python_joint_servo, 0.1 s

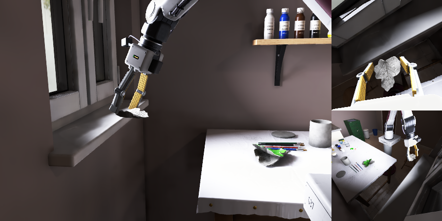R joints 36 34 86 22 42 -33, 590 -327 225, 42 0 -91, -27 -96 -12, 89. Camera 330 545 385, 16 -97 -19, -99 -16 -2
arm.servo_j([0.624, 0.588, 1.508, 0.378, 0.729, -0.571])
arm.gripper.move(0.089)

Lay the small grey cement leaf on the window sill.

arm.servo_j([0.544, 0.665, 1.362, 0.350, 0.781, -0.551])
arm.gripper.move(0.076)
